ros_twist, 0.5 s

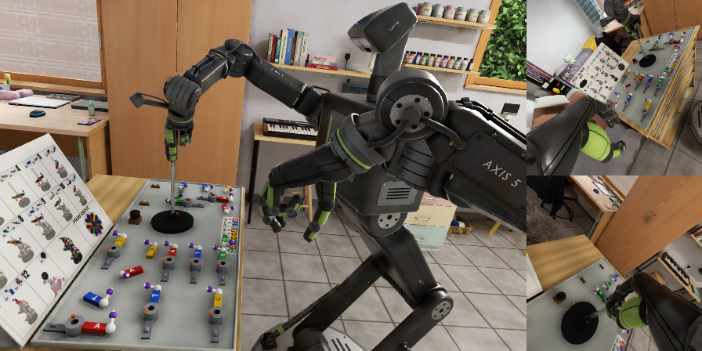R 498 -205 223, 1 0 -100, 0 -100 0, 0, tips 14 41 124, 23 48 123, 6 60 125, -10 41 57, -21 40 52. L 364 328 310, 0 0 -100, -71 71 0, 31, tips 15 -24 125, 24 -70 126, 6 -70 125, -10 -40 66, -21 -39 59. Base. Camera 558 697 547, -32 -87 -37, -95 30 11

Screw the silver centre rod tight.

right_twist: {linear: {x: 0.000, y: -0.002, z: 0.000}, angular: {x: -0.01, y: -0.01, z: -0.74}}
right_gripper: {position: 0.000}
right_thumb: {thumb_x: 0.000, thumb_y: 0.000, thumb_z: 0.000}
right_index: {index_x: 0.000, index_y: 0.000, index_z: 0.000}
right_middle: {middle_x: 0.000, middle_y: 0.000, middle_z: 0.000}
right_ring: {ring_x: 0.000, ring_y: 0.006, ring_z: -0.003}
right_little: {little_x: -0.001, little_y: 0.002, little_z: -0.002}
left_twist: {linear: {x: -0.001, y: -0.001, z: 0.000}, angular: {x: 0.00, y: 0.00, z: 0.00}}
left_gripper: {position: 0.031}
left_thumb: {thumb_x: 0.000, thumb_y: 0.000, thumb_z: 0.000}
left_index: {index_x: 0.000, index_y: 0.000, index_z: 0.000}
left_middle: {middle_x: 0.000, middle_y: 0.000, middle_z: 0.000}
left_ring: {ring_x: 0.000, ring_y: 0.000, ring_z: 0.000}
left_little: {little_x: 0.000, little_y: 0.000, little_z: 0.000}
cmd_vel: {linear: {x: 0.000, y: 0.000}, angular: {z: 0.000}}
